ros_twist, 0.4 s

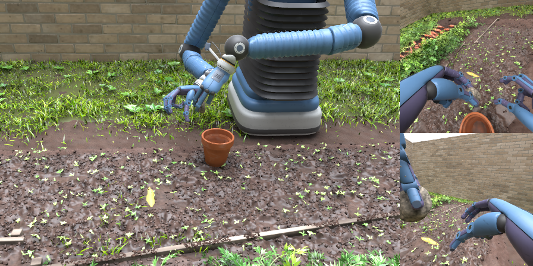R 587 -526 288, 70 -29 -65, 6 -89 46, 60, tips 15 4 143, 24 79 143, 6 79 142, -9 32 71. L 647 -450 362, -36 -28 -89, -85 50 19, 23, tips 15 -26 145, 24 -59 142, 6 -68 142, -9 -36 57. Camera 1914 -560 896, -89 8 -46, 8 100 2

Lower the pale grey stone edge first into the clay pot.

right_twist: {linear: {x: 0.001, y: -0.108, z: -0.020}, angular: {x: -0.02, y: 0.53, z: 0.50}}
right_gripper: {position: 0.060}
right_thumb: {thumb_x: 0.000, thumb_y: 0.000, thumb_z: 0.000}
right_index: {index_x: 0.000, index_y: 0.000, index_z: 0.000}
right_middle: {middle_x: 0.000, middle_y: 0.000, middle_z: 0.000}
right_ring: {ring_x: 0.000, ring_y: 0.000, ring_z: 0.000}
left_twist: {linear: {x: -0.019, y: 0.082, z: -0.024}, angular: {x: 0.00, y: -0.33, z: -0.40}}
left_gripper: {position: 0.008}
left_thumb: {thumb_x: 0.000, thumb_y: 0.000, thumb_z: 0.000}
left_index: {index_x: -0.002, index_y: 0.003, index_z: 0.000}
left_middle: {middle_x: -0.001, middle_y: 0.003, middle_z: 0.001}
left_ring: {ring_x: 0.000, ring_y: 0.000, ring_z: 0.000}
